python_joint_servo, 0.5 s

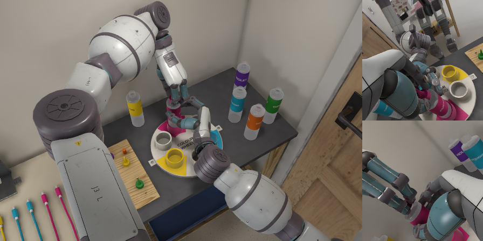R joints 38 5 -41 100 -42 -49 137, 770 124 936, 73 66 -20, 67 -74 -1, 39, tips 21 28 153, 34 88 154, 9 88 154. L joints 107 24 -95 56 124 -102 -121, 780 132 992, -1 -2 -100, 90 43 -1, 17, tips 21 -39 153, 33 -77 155, 9 -75 154. Torso joints 494. Base. Camera 129 215 1757, 58 -10 -81, -18 -98 -1
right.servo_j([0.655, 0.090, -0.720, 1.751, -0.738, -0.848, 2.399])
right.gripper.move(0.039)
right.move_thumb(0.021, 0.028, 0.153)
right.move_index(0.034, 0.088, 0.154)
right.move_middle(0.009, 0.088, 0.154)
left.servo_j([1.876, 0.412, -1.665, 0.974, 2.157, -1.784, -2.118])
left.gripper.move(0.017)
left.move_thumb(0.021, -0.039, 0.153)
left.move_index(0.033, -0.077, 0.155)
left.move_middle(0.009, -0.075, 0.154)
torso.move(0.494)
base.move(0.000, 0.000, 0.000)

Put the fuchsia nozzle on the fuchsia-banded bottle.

right.servo_j([0.657, 0.090, -0.720, 1.748, -0.736, -0.845, 2.399])
right.gripper.move(0.024)
right.move_thumb(0.024, 0.054, 0.146)
right.move_index(0.032, 0.075, 0.151)
right.move_middle(0.008, 0.076, 0.150)
left.servo_j([1.891, 0.337, -1.706, 0.930, 2.044, -1.930, -2.416])
left.gripper.move(0.018)
left.move_thumb(0.022, -0.037, 0.153)
left.move_index(0.034, -0.078, 0.155)
left.move_middle(0.009, -0.076, 0.154)
